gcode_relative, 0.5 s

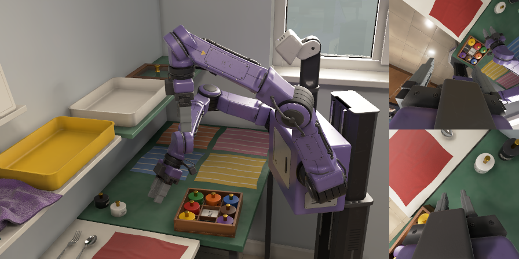R 569 10 866, 50 26 -82, 46 -89 0, 32. L 474 215 1231, 0 0 -100, 0 -100 0, 94. Base. Camera 557 1340 1709, -9 -91 -41, -99 11 -3

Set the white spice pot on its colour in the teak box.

T1 G91 G1 X76.5 Y-32.5 Z-6.7 A-0.1 B0.1 C-4.9 S32.2
